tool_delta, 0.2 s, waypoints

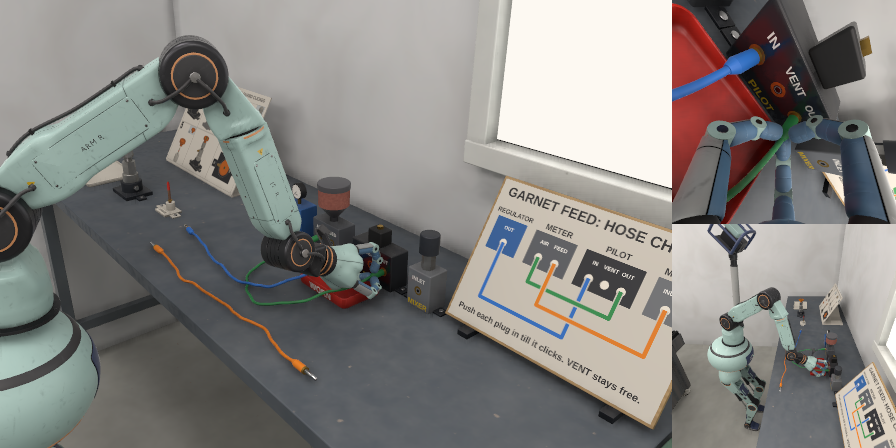R 81 644 1145, 66 52 54, 75 -43 -50, 7, tips 0 -11 134, 12 8 128, -9 4 134. Base. Camera 1533, 0 42 91, 100 0 0

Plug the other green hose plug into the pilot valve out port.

R499500498500500500513t500525476i474484476m530484463 B500500500
